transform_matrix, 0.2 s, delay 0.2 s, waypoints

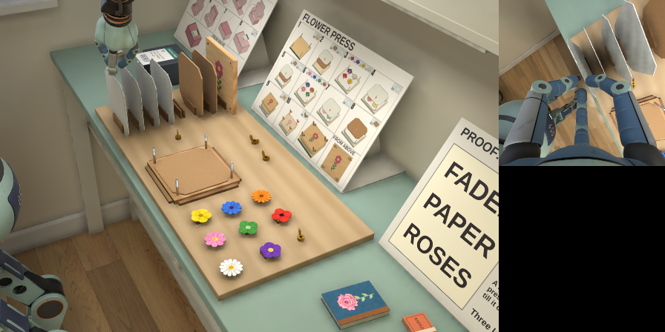R 336 177 1006, -6 40 -91, 62 -71 -35, 14, tips 0 -15 146, 13 8 146, -14 8 146. Base. Camera 161 -1090 1632, 31 75 -59, 93 -36 3
matrix: 0.786 0.615 -0.058 0.336 0.583 -0.707 0.400 0.177 0.205 -0.348 -0.915 1.006; gripper: 0.014; thumb: 0.000 -0.015 0.146; index: 0.013 0.008 0.146; middle: -0.014 0.008 0.146
base: 0.000 0.000 0.000

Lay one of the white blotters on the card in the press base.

matrix: 0.791 0.608 -0.062 0.335 0.578 -0.711 0.401 0.179 0.200 -0.353 -0.914 1.007; gripper: 0.015; index: 0.014 0.008 0.147
base: -0.001 0.000 0.000
